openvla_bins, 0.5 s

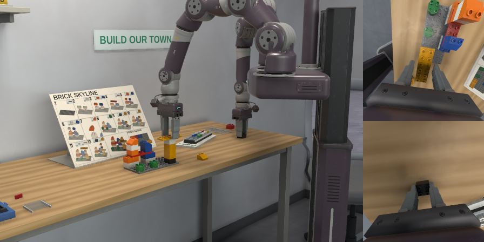R 287 60 2084, 1 98 19, -68 14 -72, 30. L -43 51 1646, 1 98 18, -68 -13 72, 47. Base. Camera 1261, -1 -98 -19

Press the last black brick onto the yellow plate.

99 96 83 128 128 128 0 124 104 75 128 128 128 127 128 128 128
